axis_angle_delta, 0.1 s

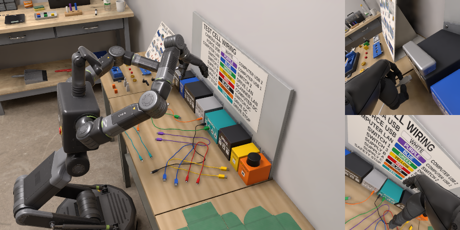R 594 -119 374, 0 0 -100, 100 0 0, 96, tips 15 -12 123, 21 106 124, 4 106 125, -13 107 122, -28 104 102. L 647 355 36, 22 0 -98, -9 -100 -2, 4, tips 17 -33 107, 19 -60 108, 7 -45 63, -10 -43 56, -22 -41 51. Base. Camera -3 -1412 1183, 29 75 -59, 93 -36 0

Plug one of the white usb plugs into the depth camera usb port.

right position: 0.0 0.0 0.0; thumb: 0.0 0.0 0.0
left position: 0.6 0.0 -0.1; rotation: 0.17 -0.98 -0.06 0.3; gripper: 0.0; thumb: 0.3 -2.1 -1.4; index: 0.4 2.1 -1.4; middle: 0.0 0.0 0.0; ring: 0.0 0.0 0.0; little: 0.1 0.0 0.0
base: 0.0 0.0 0.0
